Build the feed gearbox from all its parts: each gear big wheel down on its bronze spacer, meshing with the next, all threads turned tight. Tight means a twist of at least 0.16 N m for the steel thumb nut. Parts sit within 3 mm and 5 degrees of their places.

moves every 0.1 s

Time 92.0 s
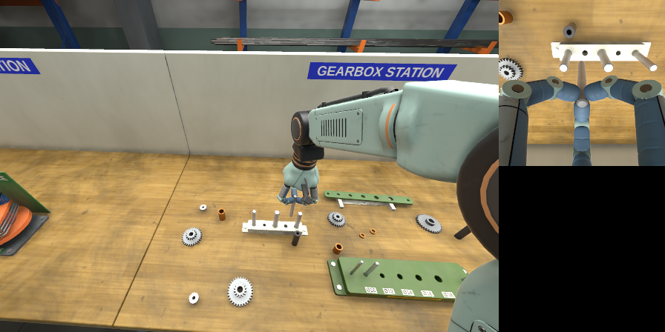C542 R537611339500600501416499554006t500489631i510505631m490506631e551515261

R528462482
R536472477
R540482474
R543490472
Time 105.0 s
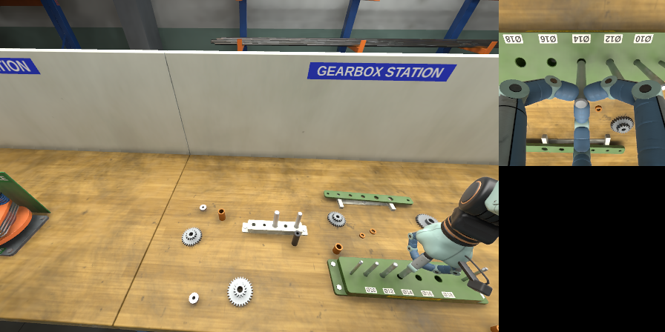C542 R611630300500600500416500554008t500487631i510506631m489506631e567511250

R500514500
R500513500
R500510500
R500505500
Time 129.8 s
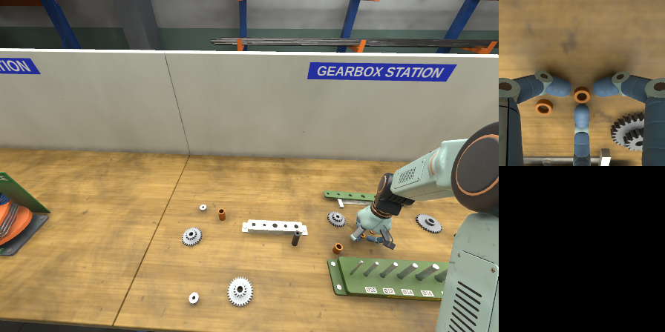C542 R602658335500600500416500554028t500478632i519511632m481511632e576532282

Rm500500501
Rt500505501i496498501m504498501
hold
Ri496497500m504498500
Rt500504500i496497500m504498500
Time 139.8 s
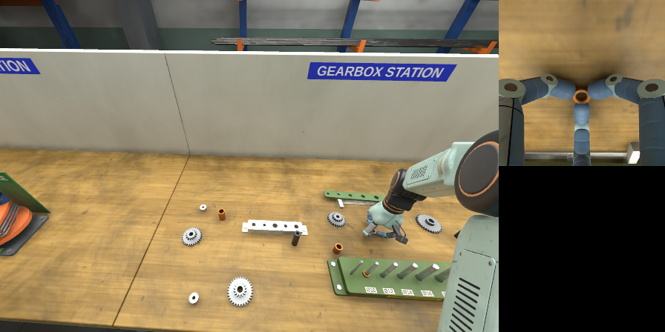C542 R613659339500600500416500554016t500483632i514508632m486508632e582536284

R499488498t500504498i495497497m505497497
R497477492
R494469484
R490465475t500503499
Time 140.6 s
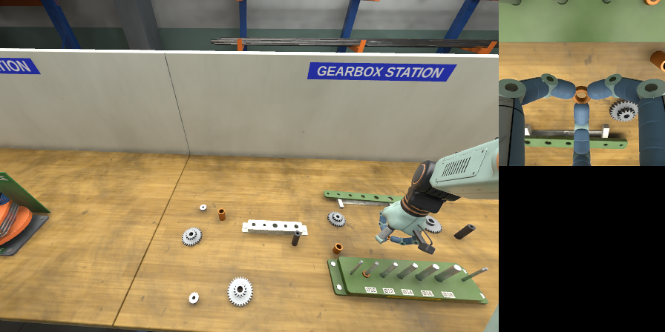C542 R606635320500600501416500554015t500484632i513508632m486508631e571517263

R485472460
R485476461
R487481466
R491490476
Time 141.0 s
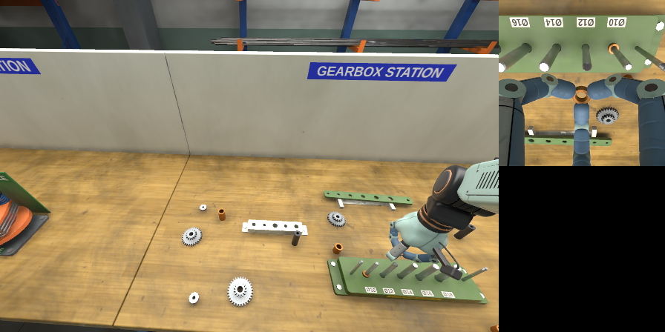C542 R600625304500600501416500554015t500484632i513508632m486508631e562510246

R495497486
R498500494
hold
hold
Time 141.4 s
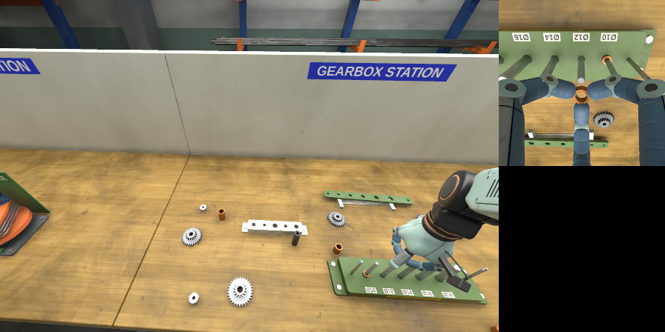C542 R598624300500600500416500554015t500484632i513508632m486508631e560509243

hold
R500506500
R500513500
R501516501
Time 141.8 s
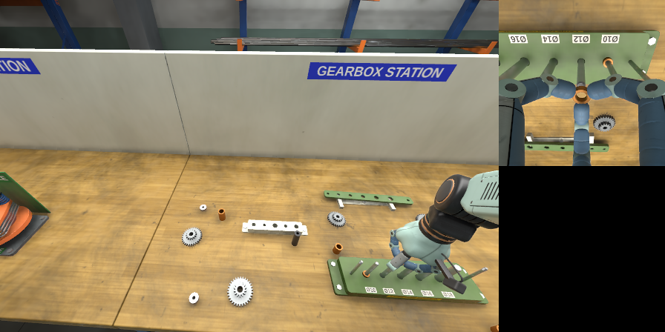C542 R598628300500600500416500554015t500484632i513508632m486508631e561509244

R501515501
R500516500
R499518499
R500525500
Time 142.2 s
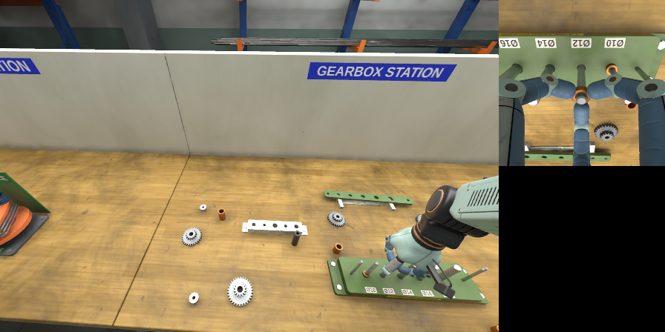C542 R599636300500600500416500554015t500484632i513508632m486508631e564511249

R500530501
R500531500
R500528500
R500520500
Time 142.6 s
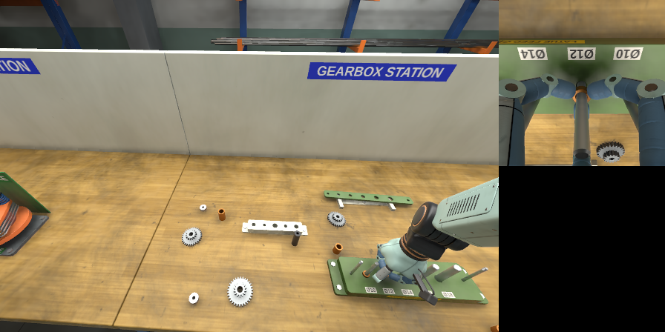C542 R599648300500600500416500554015t500484632i513508632m486508631e569515258

R500513500t500504497i495497497m505498498
hold
hold
hold
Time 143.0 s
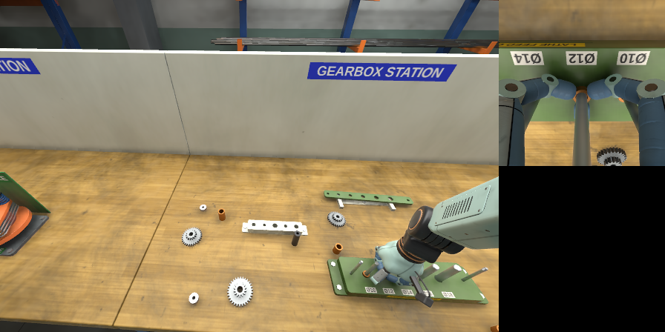C542 R599650300500600500416500554015t500484631i513508632m486508632e570516260

Rt500502499i497498499m502498499
Rt500500501i499500500m500499500
Rt500498500i502501500m498501500
Rt500496500i504502500m497502500
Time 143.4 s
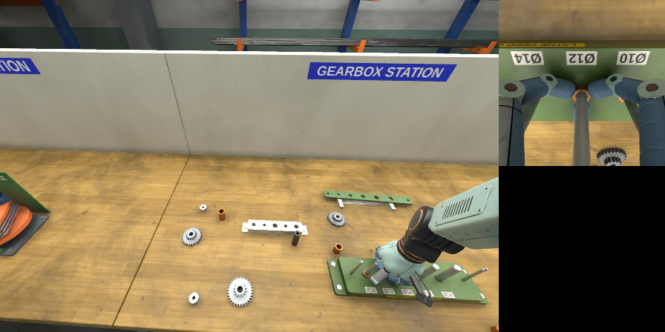C542 R599650300500600500416500554018t500483632i515508632m485508632e570516260

Rt500496499m497502499
Rt500497500
Ri502501500m498501500
Rt500499501
Rt500499501m499501501
hold
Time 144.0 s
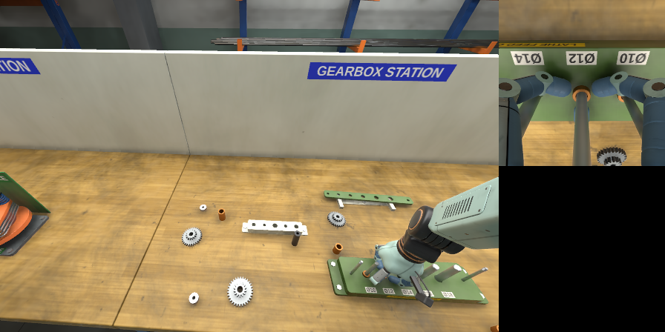C542 R599650300500600500416500554026t500479632i518510632m482510632e570516260

R500496500i501501500
R500491500
R500483500
R500473500
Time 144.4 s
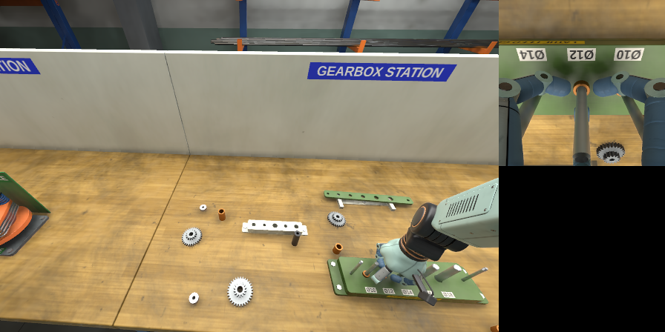C542 R599646300500600500416500554027t500478633i519511632m482511632e568514257

R500465500
R500463500
R500464500
R501465500
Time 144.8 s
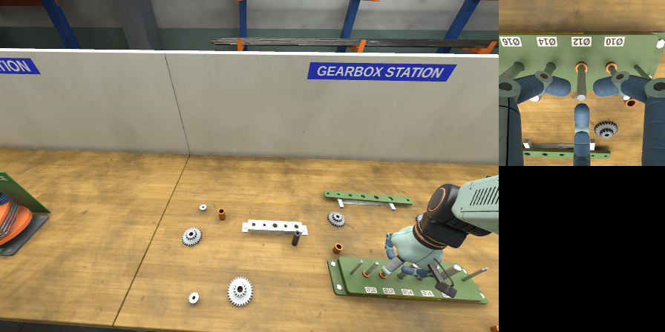C542 R599631300500600500416500554027t500478633i519511632m482511632e562510247

R507469497500501500500
R517478491500503500500
R528489485500506500500
R539499481500508500500
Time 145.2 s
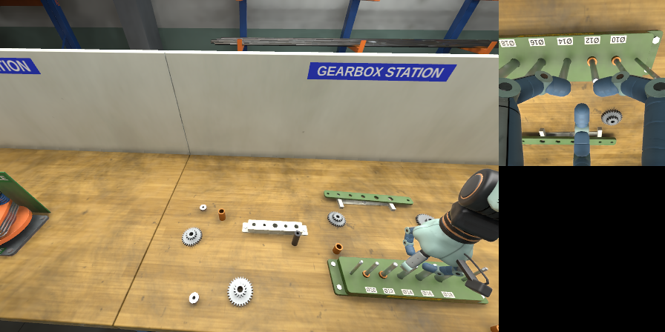C542 R606621296500600501419500558027t500478633i519511632m482511632e560508241

R545507478499509500500
R547512477499510500500
R547514477500510500500
R547515477500510499500
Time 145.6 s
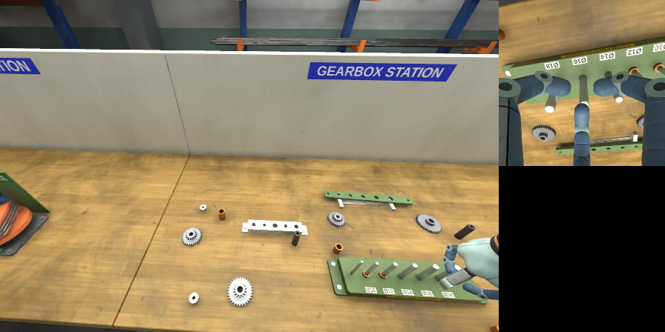C542 R625625287499600501428499569027t500478633i519511632m482511632e569511246

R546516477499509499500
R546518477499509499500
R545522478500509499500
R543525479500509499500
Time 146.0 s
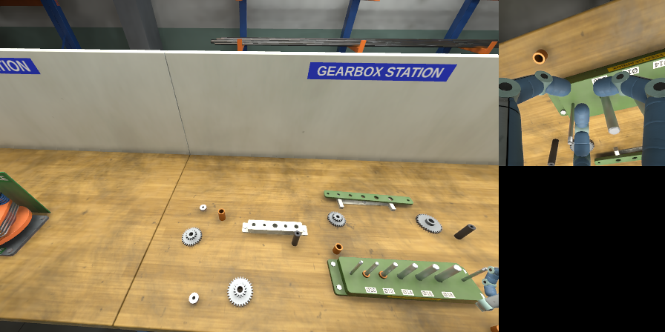C542 R645633277499600500438499578027t500478633i519511632m482511632e583515250

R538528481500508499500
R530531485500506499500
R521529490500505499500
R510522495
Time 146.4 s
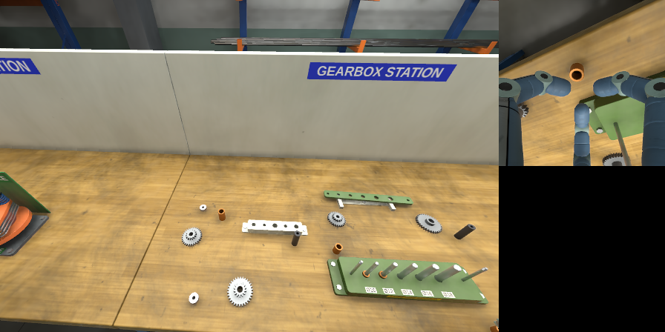C542 R659645270499600501446499584027t500478633i519511632m482511632e598523252

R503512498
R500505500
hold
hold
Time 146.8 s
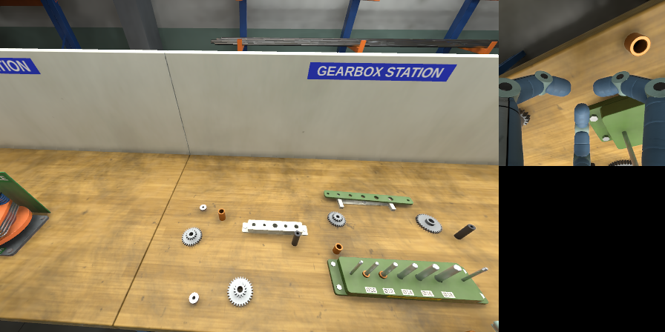C542 R660648270500600501447500585027t500478633i519511632m482511632e600524253

hold
hold
R495500499499498500500t500498500i502501500m498501500
R490500498499494500500
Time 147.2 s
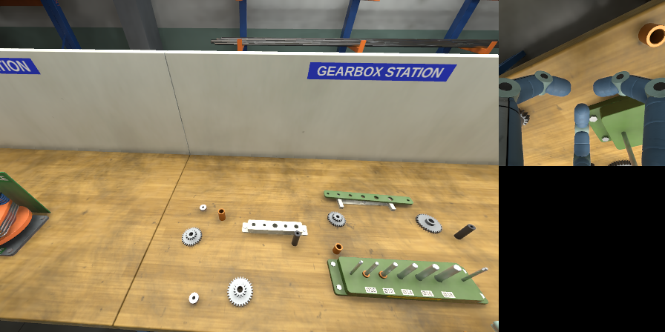C542 R659648270500600500446500584028t500478633i519511632m481511632e600524253

R483500498500490500500
R477500497501487500500
R473500496500485500500
R473500496500485500500
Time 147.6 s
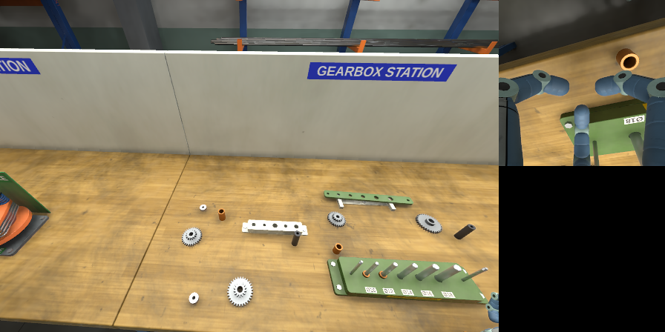C542 R650648268500600500431500573031t500476633i521512632m480512632e594521252

R473499497500485500500
R475500497500485501500
R481500497500489501500
R487500498500493500500
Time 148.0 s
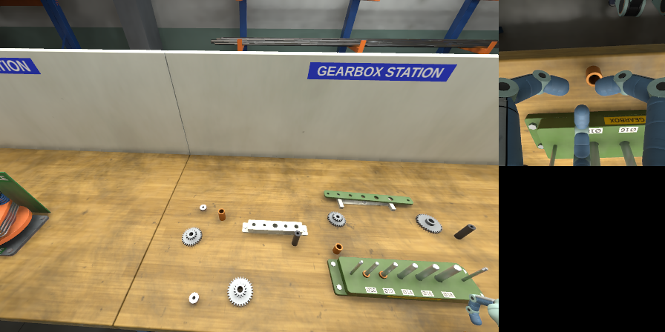C542 R639648267500600500418500557032t500476633i521512632m480512632e588517251

R493500499500496500500
hold
hold
hold
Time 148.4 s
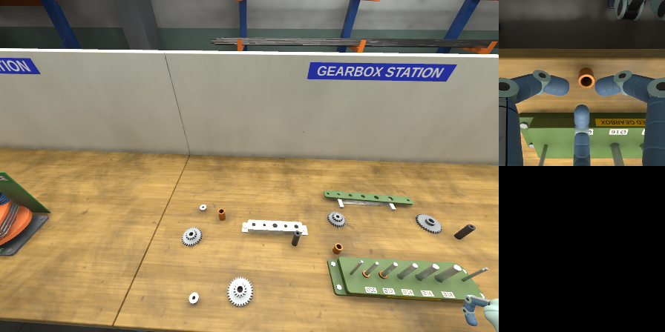C542 R638648267500600500416500554032t500476633i521512632m480512632e587517251

R497505500
R494510499
R496514500
R499516500
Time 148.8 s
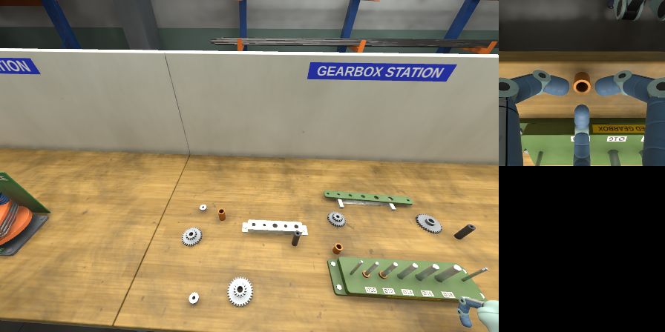C542 R636652267500600500416500554032t500476633i521512632m480512632e589518252

R500516500
R500513499
hold
R500502500
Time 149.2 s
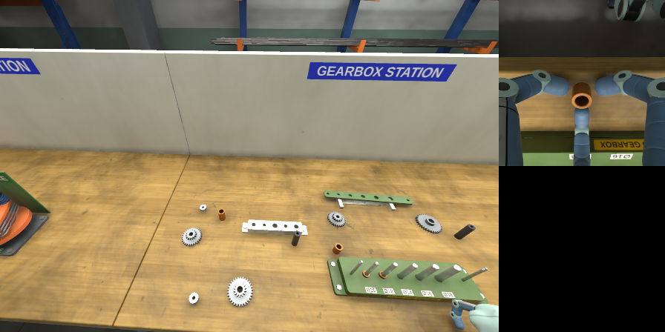C542 R636657266500600500416500554032t500476633i521512632m480512632e592520254

hold
hold
Rt500506500i496498500m504498500
hold
Ri496498500m504498500
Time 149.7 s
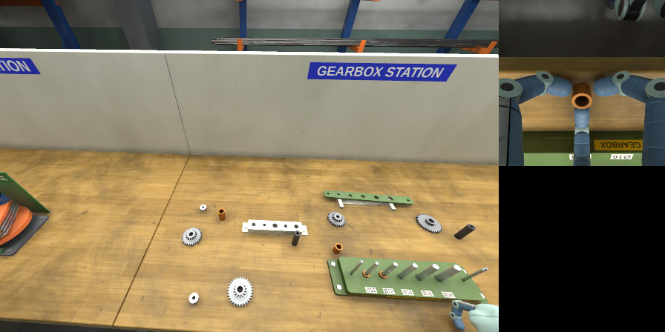C542 R636657267500600500416500554025t500481633i519511632m482510632e592520254

Rt500504500i496497500m504497500
Rt500499500i498499500m501499500
Rt500501498i496498498m504498498
Rt500504496i493496495m508496495
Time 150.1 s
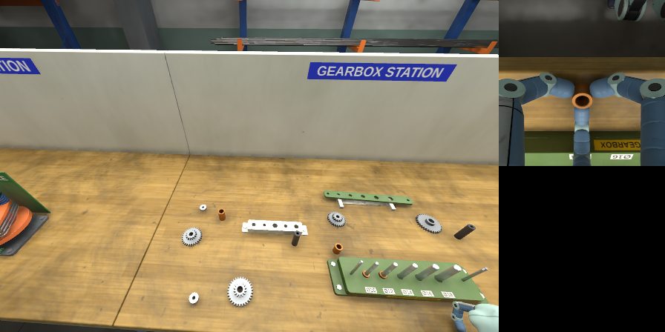C542 R636657267500600500416500554020t500482633i516509633m484509633e592520254

Rt500508496i490494493m511494493
R500499500
R500494500t500506497m509495494
R499486501
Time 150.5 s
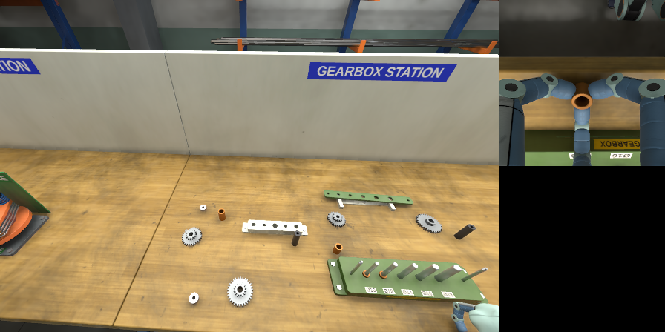C542 R636656267500600500416500554016t500484631i515508631m486508631e592520253

R498473503
R495462506
R489458513
R484458521t500507496i490495494m510494493
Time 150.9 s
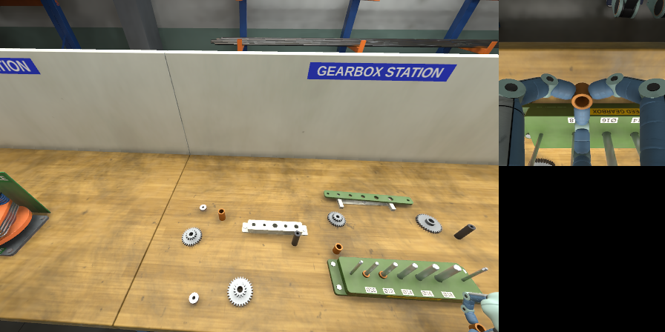C542 R634642270501600500416500554016t500484631i515508631m486508631e580514249

R479462529
R475469535
R472475538
R471480539
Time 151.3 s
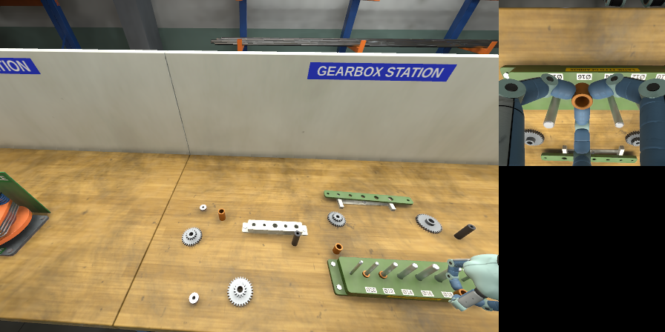C542 R623627284501600500416501554016t500484631i515508631m486508631e567510245

R471484538500500501500
R474489535
R482496525
R490501515
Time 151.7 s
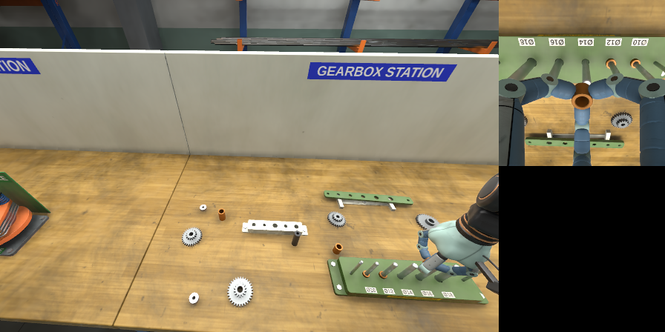C542 R612622298500600499416501554016t500484631i515508631m486508631e564510245

R496502507
hold
hold
hold
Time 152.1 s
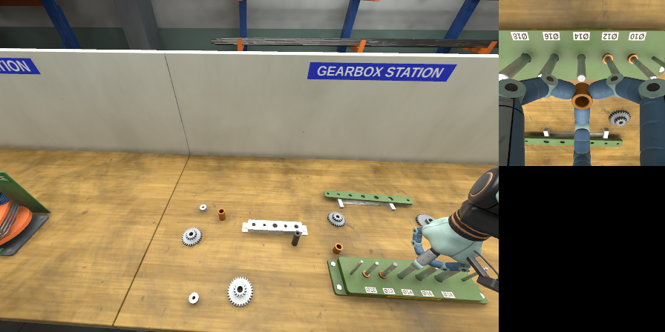C542 R611623299500600500416500554016t500484631i515508631m486508631e564510246

R500506500
R501513500
R501516500
R500516500
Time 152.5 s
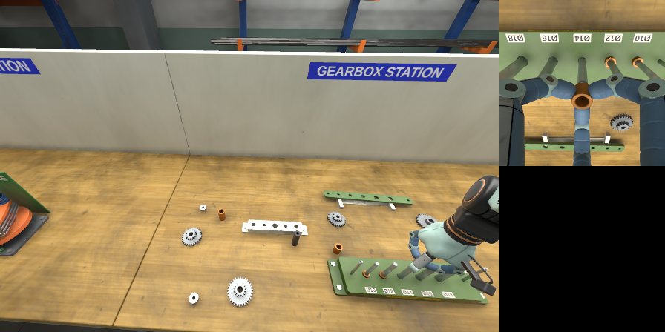C542 R611628299500600500416500554016t500484631i515508631m486508631e566511248

R499517499
R500518500
R500524500
R500531500
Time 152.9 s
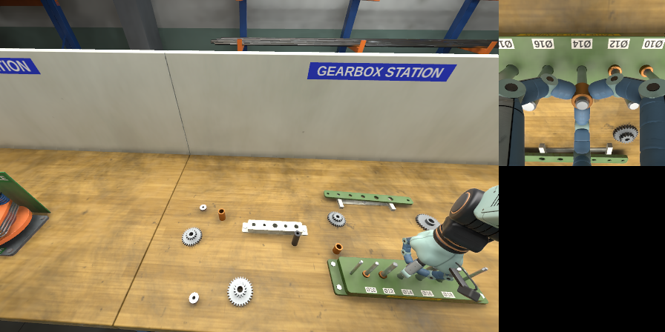C542 R611638299500600500416500554016t500484631i515508631m486508631e570513253

R500532500
R500528500
R500521500
R500512500
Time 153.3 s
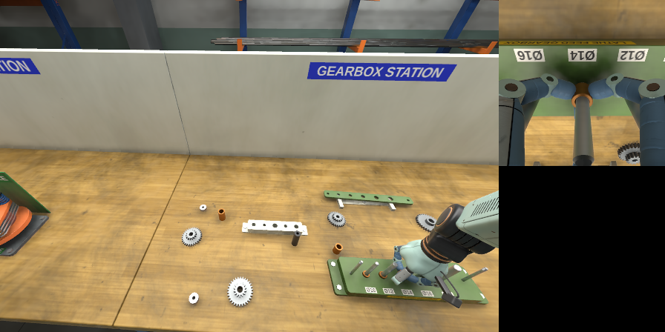C542 R611649299500600500416500554016t500484631i515508631m486508631e575517260

R500506500
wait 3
Rt500505497i492496496m507495495
Rt500502499i497499499m503498499
Rt500499500i501500500m499500500
Rt500497500i503502500m497502500
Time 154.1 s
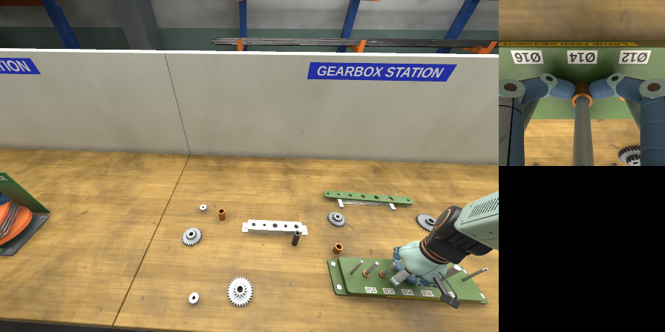C542 R611650300500600500416500554019t500483632i516509632m485509632e576518261

Rt500495500i504502500m496502500
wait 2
Rm498501501
Rt500499501i501501501
R500499500t500499501
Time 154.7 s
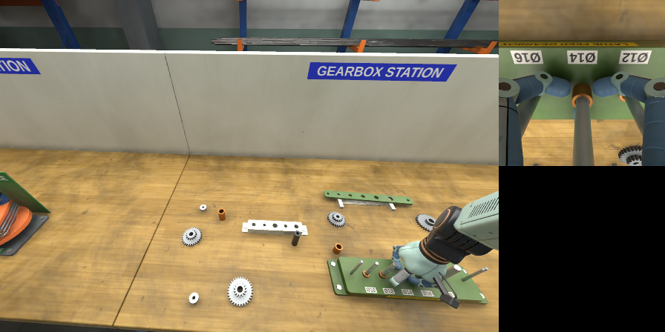C542 R611650300500600500416500554027t500478632i519511632m481511632e576518261

R500498500
R500493500
R500487500
R500477500
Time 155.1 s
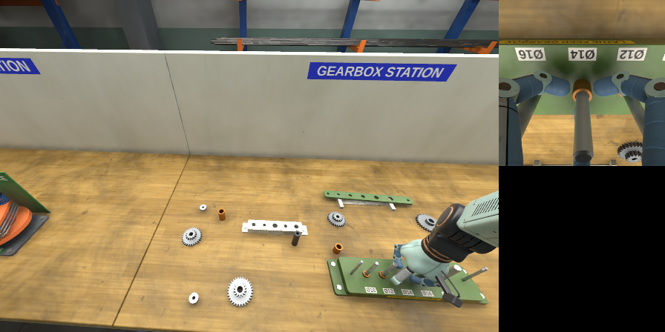C542 R611647299500600500416500554029t500477632i519511632m481511633e574516259

R500468500
R500463499
R499462500
R498466501500502500500
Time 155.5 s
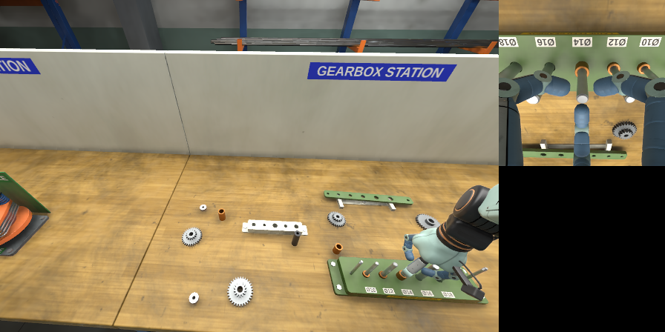C542 R611631299500600500416500554029t500477632i519511633m481511633e567512250

R497470502500504500500
R494480504499510500500
R490490506499516500500
R488496508500518500500
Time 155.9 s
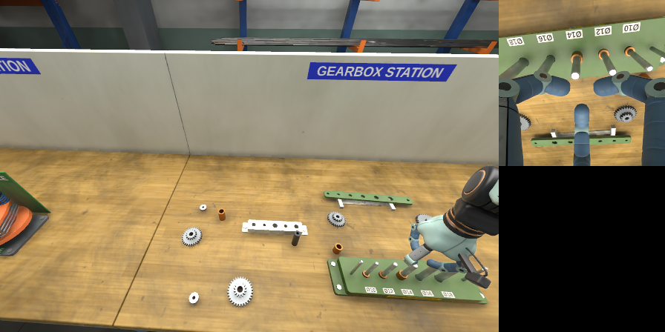C542 R608622301500600500425500566029t500477632i519511633m481511633e563510246

R489498508500518500500
R488500507500518500500
R488501507500518500500
R488501507500518500500
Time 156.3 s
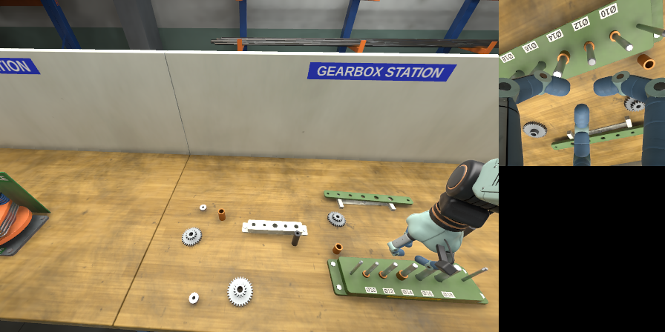C542 R603622304501600500446501584029t500477632i519511633m481511633e562510246

R489501507500518500500
R489502507501519500500
R488503508501519500500
R488503507500518501500
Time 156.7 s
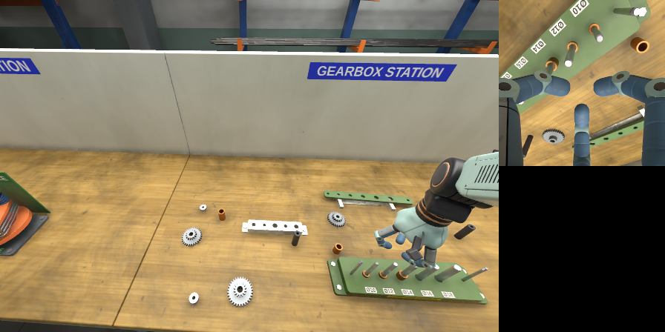C542 R598623307501600500471500596029t500477632i519511633m481511633e561510246

R488503507500518501500
R488503507500518500500
R488503507500518500500
R489503507500518500500
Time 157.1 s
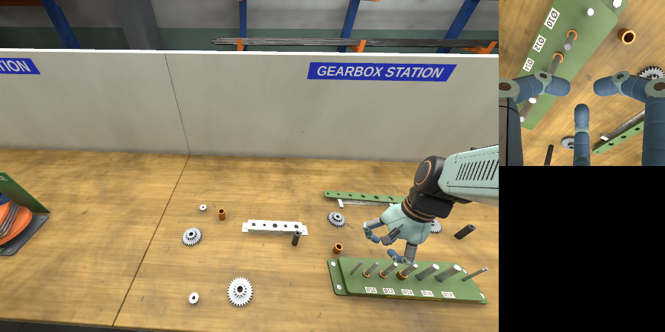C542 R593624310500600500498500600029t500477632i519511633m481511633e561510248

R488503507500518500500
R488504507500518500500
R488505508500519500500
R488505508500519500500
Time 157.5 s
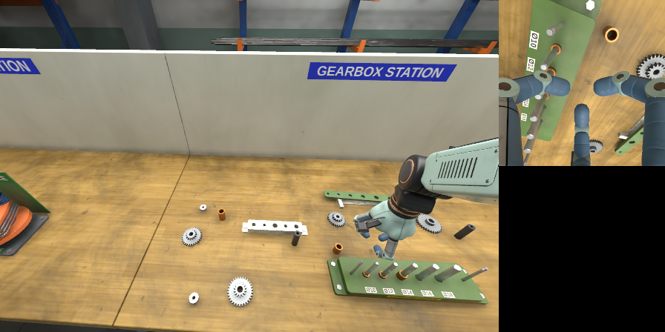C542 R588626314500600500526500597029t500477632i519511633m481511633e561511250

R488506507501518500500
R488507507501518500500
R489508507500518500500
R489509507500518500500
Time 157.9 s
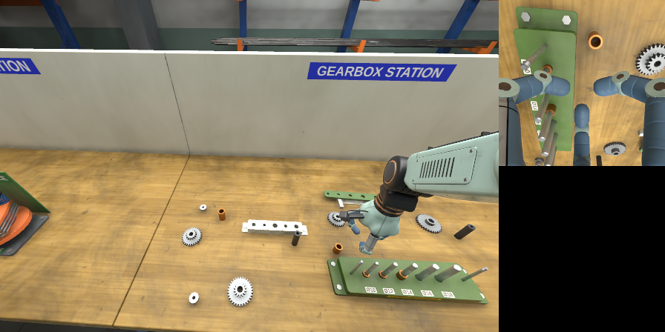C542 R582629317500600500551500586029t500477632i519511633m481511633e561512252

R488511507500518500500
R488513507500518500500
R488516507500518500500
R489523507501517500500
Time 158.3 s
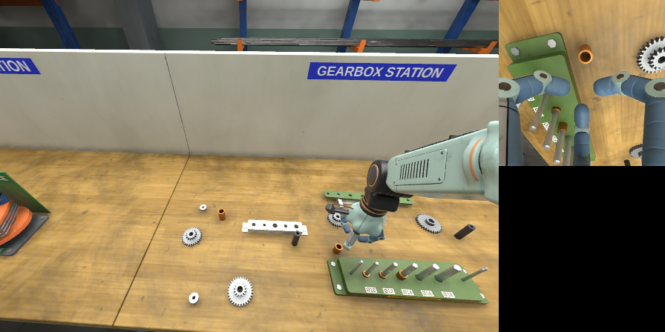C542 R577634320501600499572500569029t500477632i519511633m481511633e561514257

R491528506501515500500
R494524503500509501500
R497517501500504501500
R499508500
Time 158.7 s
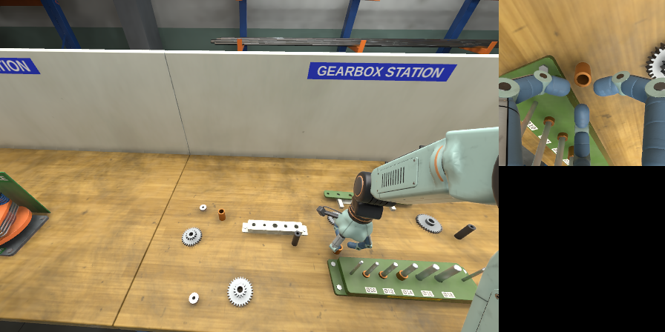C542 R574644321500600499582500557029t500477632i519511633m481511633e562517265

hold
R500500500
hold
R501501500t500498500i502501500m497502500
R501505500
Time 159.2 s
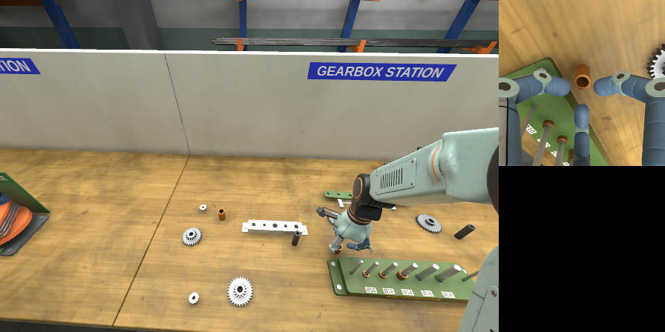C542 R574645321500600500582500557030t500477632i520511633m480511633e562518265

R500511500t500498500m498501500
R500515500
R500516500
R500514500
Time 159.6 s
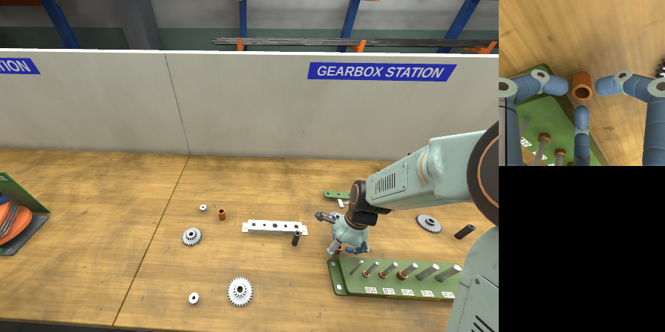C542 R574652321500600500582500557033t500475632i521512633m478512633e563520269

R500511500
R500507500
hold
hold
hold
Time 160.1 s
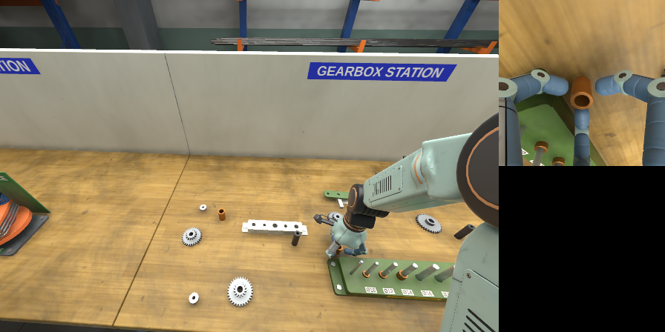C542 R574654322500600500582500557033t500475632i521512633m478512633e563521272

Rt500506500i496498500m504498500
hold
Ri496498500m504498500
Rt500503500i496497500m504497500
